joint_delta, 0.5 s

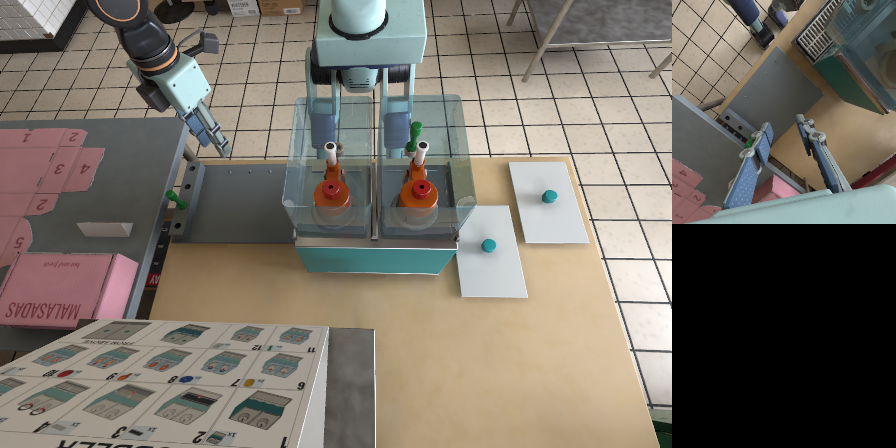R joints 0 30 -47 98 25 63 -25, 431 -280 290, 1 1 -100, 51 86 1, 42. Torso joints 349. Base. Camera 828 21 780, -41 -9 -91, -5 100 -7

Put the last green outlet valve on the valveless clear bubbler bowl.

R670675545353601495467500 T499 B500500500
